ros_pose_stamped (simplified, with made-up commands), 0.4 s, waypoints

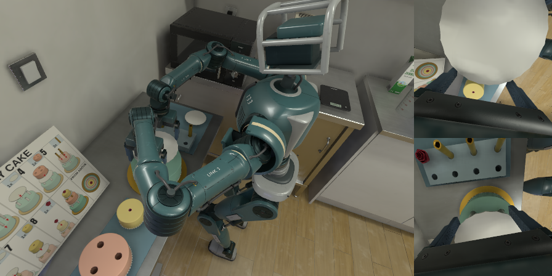R 402 169 992, 1 -4 -100, -98 -22 0, 110. L 370 313 991, 1 2 -100, -98 -20 -2, 110. Base. Camera 34 680 1642, 23 -65 -73, -90 -43 10
right_pose: {position: {x: 0.4018, y: 0.1688, z: 0.9915}, orientation: {x: 0.781, y: -0.624, z: 0.017, w: 0.011}}
right_gripper: {position: 0.1100}
left_pose: {position: {x: 0.3698, y: 0.3128, z: 0.9915}, orientation: {x: -0.774, y: 0.632, z: 0.002, w: 0.012}}
left_gripper: {position: 0.1100}
base: {forward: 0.0000, left: 0.0000, turn_left: 0.000}

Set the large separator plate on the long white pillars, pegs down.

right_pose: {position: {x: 0.3969, y: 0.1752, z: 0.9846}, orientation: {x: 0.773, y: -0.635, z: 0.010, w: -0.001}}
right_gripper: {position: 0.1097}
left_pose: {position: {x: 0.3703, y: 0.3072, z: 0.9836}, orientation: {x: -0.772, y: 0.636, z: -0.005, w: 0.000}}
base: {forward: 0.0000, left: 0.0002, turn_left: 0.000}
